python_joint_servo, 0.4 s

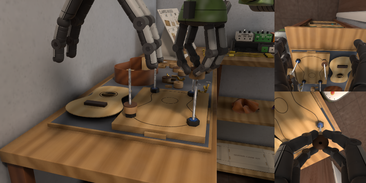R joints -56 14 34 66 117 152 25, 352 209 163, 1 1 -100, -85 53 0, 7, tips 18 -10 146, 18 12 146, -18 11 146, -18 -11 146. L joints 26 -5 70 53 75 -165 -131, 476 395 221, 0 0 -100, 100 1 0, 126, tips 18 74 147, 18 -74 147, -18 -74 147, -18 74 147. Torso joints 780. Base. Camera 324 726 293, 28 -90 -34, -95 -30 0
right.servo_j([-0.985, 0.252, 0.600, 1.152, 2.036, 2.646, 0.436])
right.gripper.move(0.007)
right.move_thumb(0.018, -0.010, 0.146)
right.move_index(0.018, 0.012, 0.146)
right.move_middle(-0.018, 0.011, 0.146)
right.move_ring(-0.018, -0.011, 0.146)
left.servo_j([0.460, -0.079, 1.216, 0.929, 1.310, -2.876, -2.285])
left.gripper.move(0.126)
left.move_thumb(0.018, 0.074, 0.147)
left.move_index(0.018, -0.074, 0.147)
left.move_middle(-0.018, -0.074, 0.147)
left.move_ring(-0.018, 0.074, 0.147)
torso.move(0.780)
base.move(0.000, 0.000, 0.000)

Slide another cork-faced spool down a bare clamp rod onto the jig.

right.servo_j([-0.986, 0.299, 0.381, 1.212, 2.224, 2.407, 0.625])
right.gripper.move(0.000)
right.move_thumb(0.017, -0.003, 0.143)
right.move_index(0.020, 0.001, 0.142)
right.move_middle(-0.016, 0.001, 0.141)
right.move_ring(-0.016, -0.001, 0.142)
left.servo_j([0.460, -0.086, 1.255, 0.897, 1.315, -2.882, -2.280])
torso.move(0.774)
